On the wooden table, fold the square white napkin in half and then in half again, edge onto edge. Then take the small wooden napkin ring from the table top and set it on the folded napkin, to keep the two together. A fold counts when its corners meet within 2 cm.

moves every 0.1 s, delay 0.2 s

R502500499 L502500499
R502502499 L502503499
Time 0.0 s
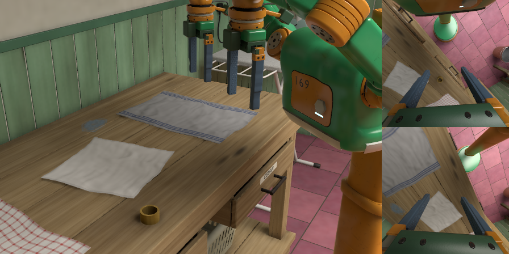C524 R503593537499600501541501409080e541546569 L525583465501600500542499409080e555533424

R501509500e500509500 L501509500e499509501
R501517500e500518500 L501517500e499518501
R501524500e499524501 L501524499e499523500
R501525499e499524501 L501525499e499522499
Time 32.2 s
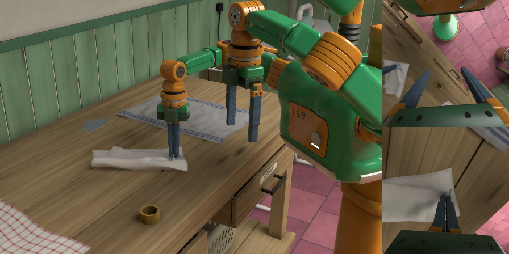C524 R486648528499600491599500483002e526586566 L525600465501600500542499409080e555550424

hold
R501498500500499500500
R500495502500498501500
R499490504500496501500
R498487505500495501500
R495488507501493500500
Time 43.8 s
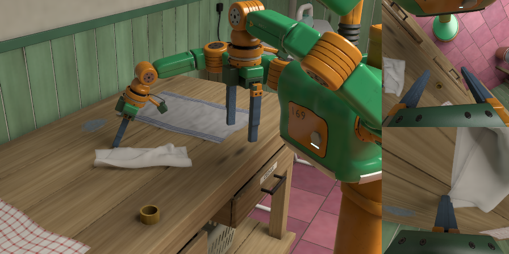C524 R442649547459591500499500400000e516586559 L525600465501600500542499409080e555550424

R488501498
R488501498
R488501498
R488501498
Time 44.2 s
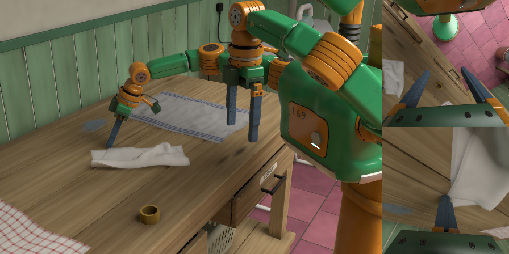C524 R437649546459591500499500400000e512586553 L525600465501600500542499409080e555550424

R488501498
R488501499
R488501499
R493501499
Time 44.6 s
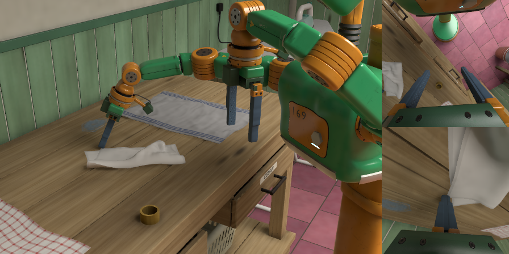C524 R432649546459591500499500400000e507588545 L525600465501600500542499409080e555550424

hold
hold
hold
R502496500
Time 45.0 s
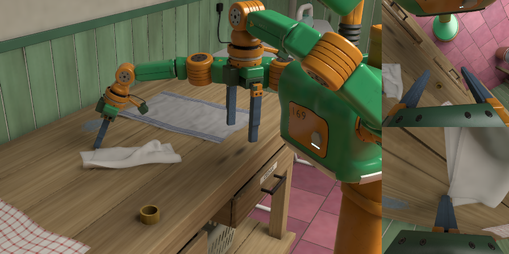C524 R430649545459591500499500400000e505589540 L525600465501600500542499409080e555550424

R502492499
R504485499
R509477498501499499510
R521472496501497496500
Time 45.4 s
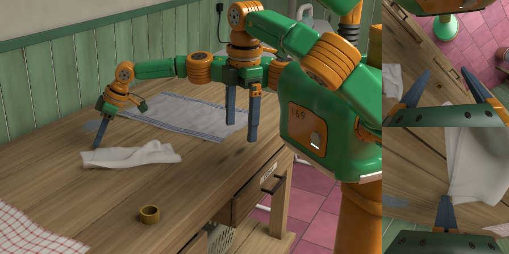C524 R430646546459591500499500400000e506587542 L525600465501600500542499409080e555550424

R533471494500496494514
R541473493500495492500
R546477492500493490510
R550485492501492488500
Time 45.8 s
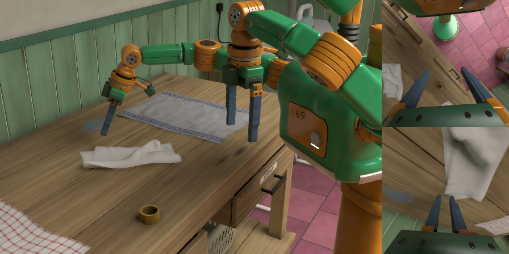C524 R441634544466594499504501400020e512581553 L525600465501600500542499409080e555550424

R553494492501491487511
R555500492502491487500
R555504493502491487504
R552510494501493489500
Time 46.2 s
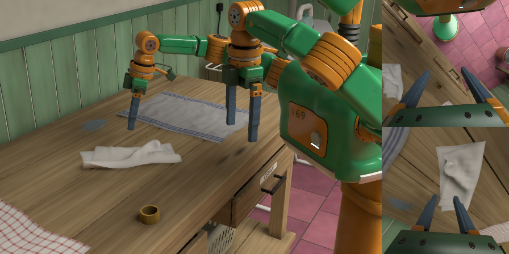C524 R461631541481598498515501401041e519581561 L525600465501600500542499409080e555550424

R547515495500495491500
R535516497
R522513499500499497500
R511507499
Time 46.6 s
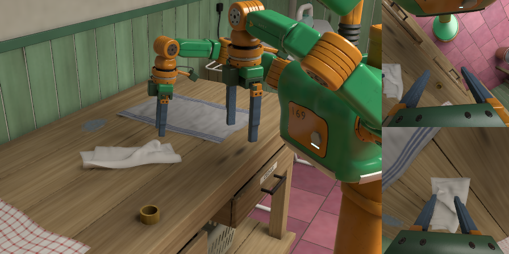C524 R479636539491600499523501403045e527585567 L525600465501600500542499409080e555550424

R505502499
R502500499
hold
hold
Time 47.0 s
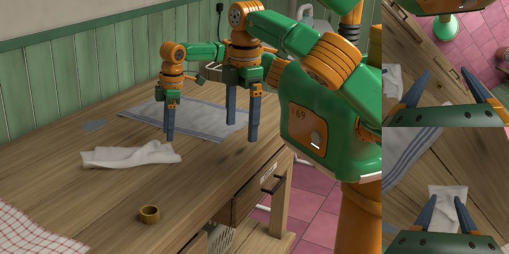C524 R482638539493600499523501403045e528585568 L525600465501600500542499409080e555550424

R502503499
R502508499
R503514498500499500500
R503518497
R503516497500499500500
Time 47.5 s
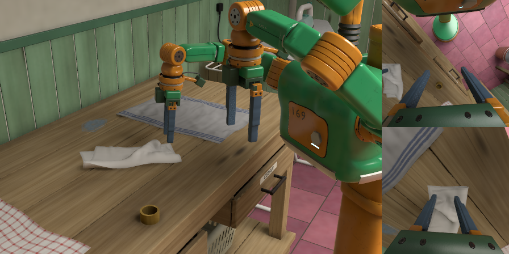C524 R482640539493600499523500403045e528586568 L525600465501600500542499409080e555550424

R503511498499499500500
hold
R502501499500500500500
hold
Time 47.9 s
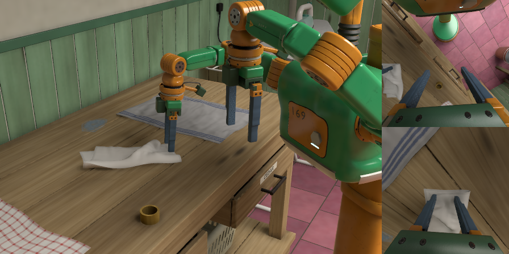C524 R483646538493600498525500403045e529587568 L525600465501600500542499409080e555550424

hold
hold
R501501499
R501503500
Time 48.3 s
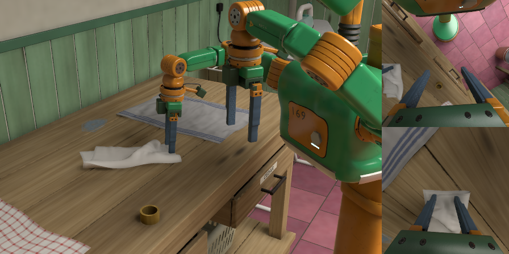C524 R483646538493600498525500403045e529586568 L525600465501600500542499409080e555550424

R501504500
R501504500
R501504499
R501505499
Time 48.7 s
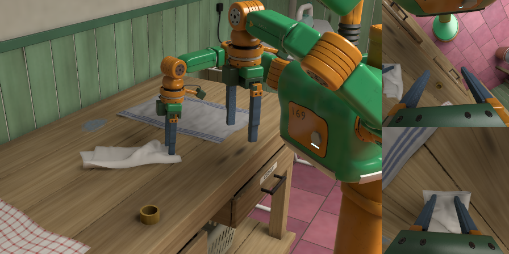C524 R483648538493600498525500403045e529587568 L525600465501600500542499409080e555550424

R502505499
R502504500
R501500500
hold
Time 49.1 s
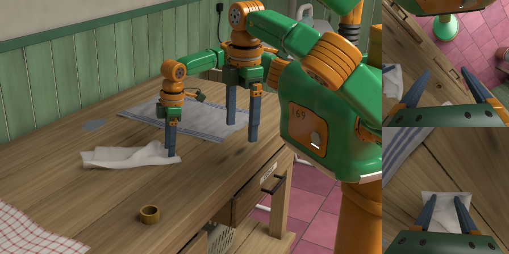C524 R483650538493600499525500403045e529587568 L525600465501600500542499409080e555550424

R501500500
hold
hold
hold
R502500499
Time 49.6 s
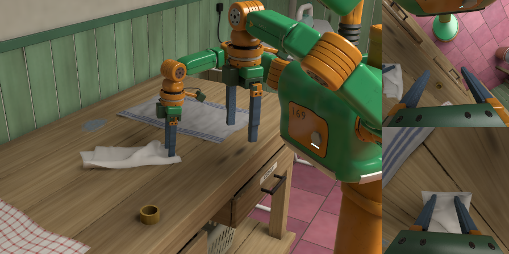C524 R483650538493600498525500403045e529587568 L525600465501600500542499409080e555550424

R504500495500503500500
R507500491500507500500
R509501487500509500500
R509501485500510499500
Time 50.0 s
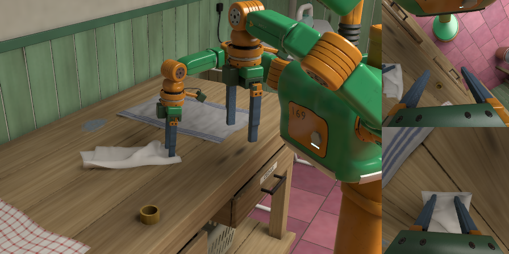C524 R483650537493600499523500403045e528587568 L525600465501600500542499409080e555550424

R509500484500511499500
R508501483500511499500
R508501482499511500500
R508501482499512500500
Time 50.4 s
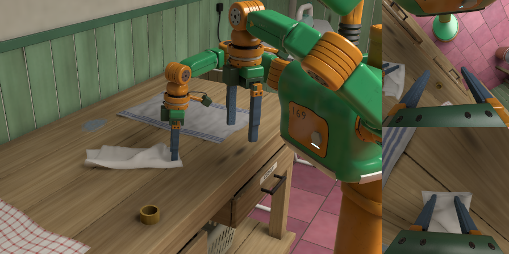C524 R486650531493600500507501400045e526586567 L525600465501600500542499409080e555550424

R507501481500513499500
R506501480500513499500
R504501479500512500500
R504501479499512500500
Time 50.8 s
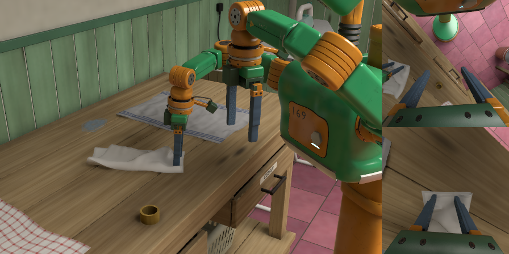C524 R489650523493600502489501401045e522585563 L525600465501600500542499409080e555550424

R503501479499513500500
R502500479500513499500
R501500479500513499500
R500501479500513500500
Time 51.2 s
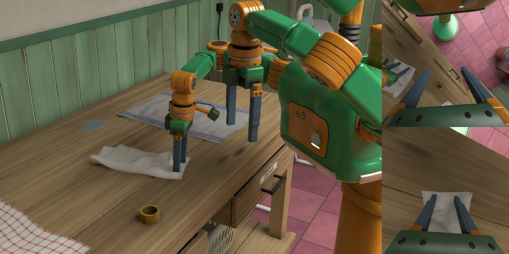C524 R490650515493600502471500404045e516585558 L525600465501600500542499409080e555550424

R499501480499512500500
R498501481499512500500
R497501481500512500500
R496500481500512500500
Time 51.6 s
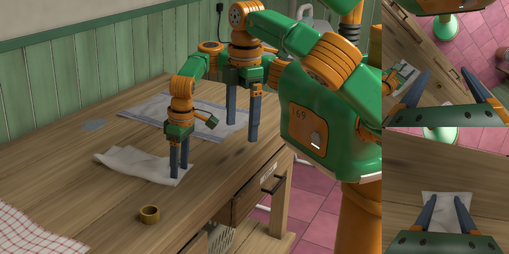C524 R490650507495600503454500411045e510584551 L525600465501600500542499409080e555550424

R496501482500511500500
R496501483500510500500
R496501485500510500500
R495501486500510501500
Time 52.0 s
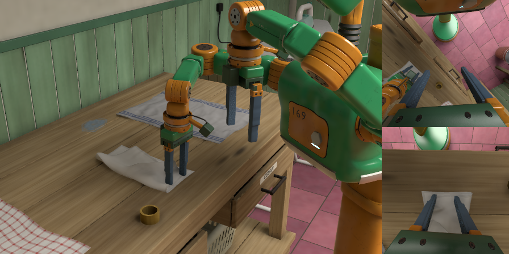C524 R488650499495600505439501420045e506584543 L525600465501600500542499409080e555550425

R496501490
R499501495500502500500
hold
hold
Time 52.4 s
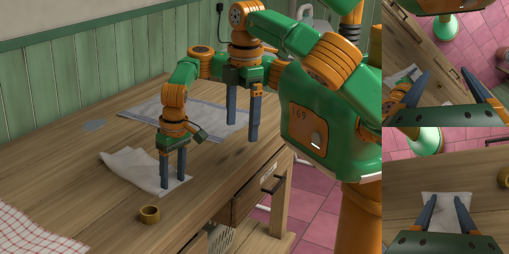C524 R486650494495600505431500427045e505584539 L525600465501600500542499409080e555550425

R501496500 L500501499500503501500
R501490500 L499502499499506503493
R501482501 L497503500499510505500
R500476502500500501497 L495504501499513506495
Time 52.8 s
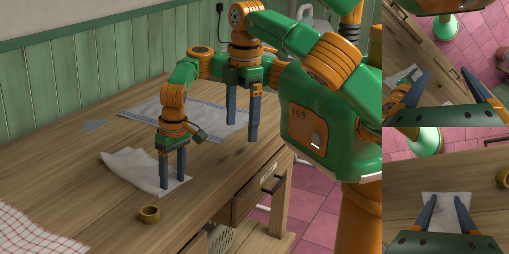C524 R486648494495600505431500428045e505583539 L525600465500600499539499408078e555550424

R498476508500499501500 L493506503499516507500
R495480515501498501496 L490509505499516507497
R491485523502498502500 L487511508500516507500
R488488528502498503495 L484512510500516508496
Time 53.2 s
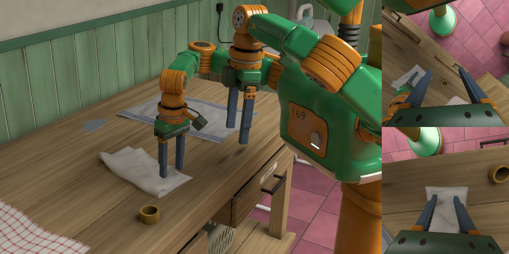C524 R485639496495600505432500427038e506580542 L522603466491600499520501402065e554552424

R487490531502497503500 L484513511500517508500
R487491532503497503495 L485513511500517508497
R487490532503497503500 L485512511501516508500
R486490532503497503495 L484512512501516508496
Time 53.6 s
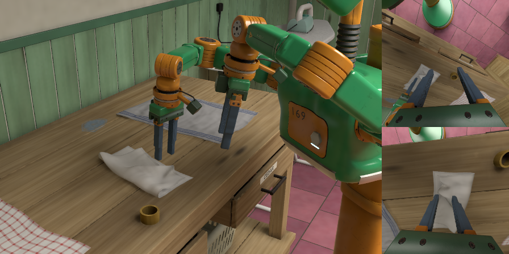C524 R480634509491599506434499425028e510580550 L515608471481598502496501400058e551555424

R487493531503497503500 L482515513501516507500
R487498531503498503493 L480518515502516507500e491512504
R488505530503497503500 L477523519503516508500
R488511529503497504494 L474528523503516508495
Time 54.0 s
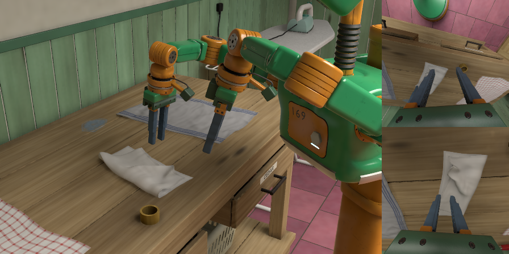C524 R474631522487599509438499422016e514580556 L507614476472596509473501404054e548560425

R489514529503497504500 L472531525504516508500
R489515528503497504496 L472532525504516508497
R489515527503497503500 L473532525505515508500
R490514525503497503495 L474529523504514507500
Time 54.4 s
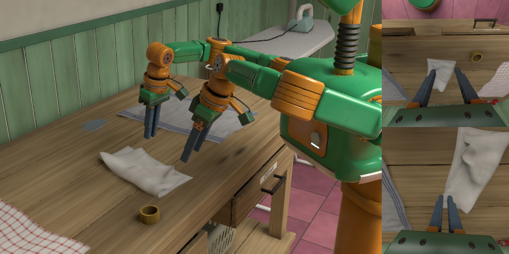C524 R468636535483598511441499419003e518583560 L495626486466592521450501413046e542570430

R493510520502498503500 L479522517503511506500
R496506513 L487515511502507505500
R499503506501499501500 L495507505502504503500
R501500501 L499502501
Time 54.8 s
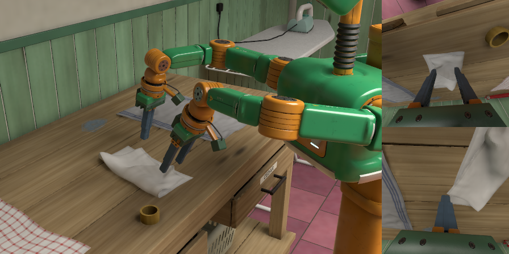C524 R464641544479597513444499417000e520584562 L486637494464588531436501423046e540579435

hold
hold
hold
hold
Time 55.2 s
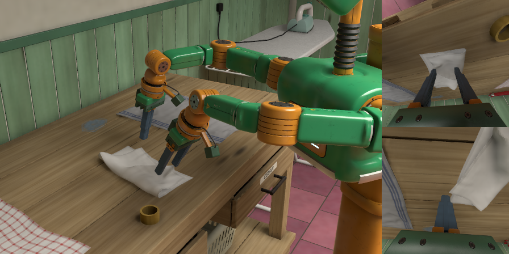C524 R464642545478597514445500417000e521585563 L484639496463587534433500426046e539582435

L503499499
hold
hold
hold
R500501499 L502503499
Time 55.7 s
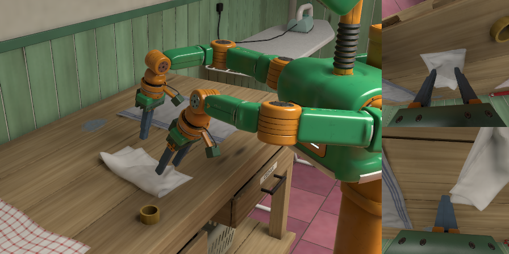C524 R464642545478597514445500417000e521585563 L485639496463587534433500425046e539581435

R499504498 L502507499
R497507496 L502512499
R496508495 L502516499
R496507496 L501514499499499500500
R498505497 L501509499
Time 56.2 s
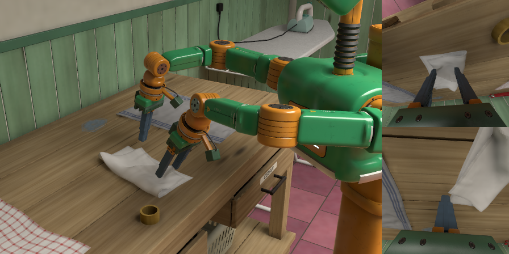C524 R462644544479597514445500417000e519585561 L485642496463587534433500425046e539584435

L502504499
hold
L502500499
hold
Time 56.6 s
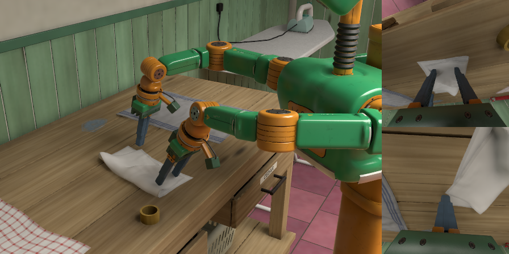C524 R461646543478597514445500417000e518585561 L484646496463587533434500425046e539585436

hold
Re499500498 L502502500e500498502
L502503499
L502504499
L502504499
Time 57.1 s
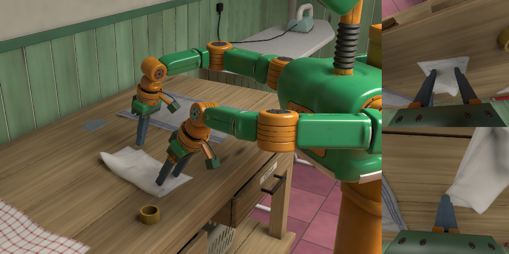C524 R461646543478597514445500417000e518585561 L484647496463587533434500425046e539585436

L502504499
L502504499
L501505500
L501505500500500500497
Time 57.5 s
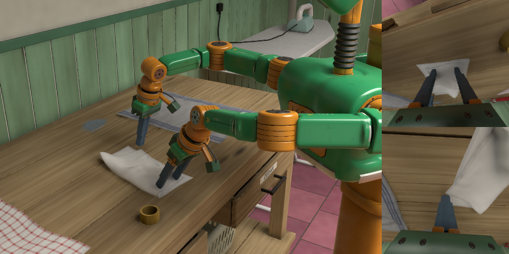C524 R461646543478597514445500417000e518585561 L485648496463587533434500425046e539586436

L502499499
L501499499
hold
hold
